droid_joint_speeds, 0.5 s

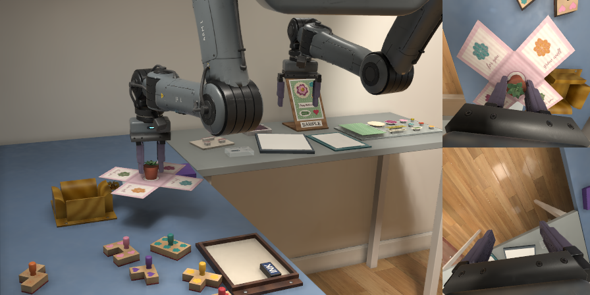R joints 23 -7 -21 81 8 -106 15, 531 -64 236, 0 0 -100, 0 100 0, 94. L joints -23 -12 25 118 0 -92 -18, 259 355 130, 1 0 -100, -15 99 0, 38. Torso joints 711. Base. Camera -984 275 561, 95 -7 -29, -7 -100 2

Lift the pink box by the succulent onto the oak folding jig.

[0.00, 0.00, 0.00, 0.00, 0.00, 0.00, 0.00, 0.00, 0.36, 0.08, 0.41, -0.27, 0.20, -0.09, 0.08, 0.62, 0.000, 0.000, 0.000, 0.000]
